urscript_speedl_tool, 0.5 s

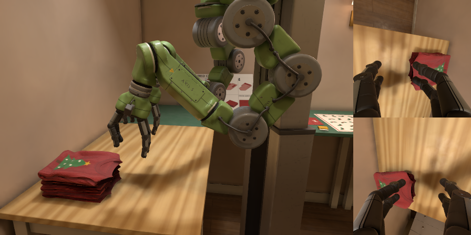R -142 263 871, -37 93 3, 93 37 -8, 72, tips 19 -21 148, 18 67 148, -18 68 148, -18 -37 149. L -158 262 682, -37 93 3, -93 -37 8, 65, tips 19 8 147, 18 -73 147, -18 -74 147, -18 8 147. Base. Camera 467, 0 27 96, 100 1 0

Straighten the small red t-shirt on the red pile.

speedl(in_tool([0.000, 0.000, 0.000, 0.00, 0.00, 0.00]), a=5) # right
rq_move(122) # right
set_thumb([0.000, 0.012, -0.001]) # right
set_index([0.000, 0.010, -0.002]) # right
set_middle([0.000, 0.009, -0.002]) # right
set_ring([0.000, 0.031, -0.002]) # right
speedl(in_tool([0.000, 0.000, 0.000, 0.00, 0.00, 0.00]), a=5) # left
rq_move(123) # left
set_thumb([0.000, 0.000, 0.000]) # left
set_index([0.000, 0.000, 0.000]) # left
set_middle([0.000, 0.000, 0.000]) # left
set_ring([0.000, 0.000, 0.000]) # left
set_base([0.000, 0.000, 0.000])
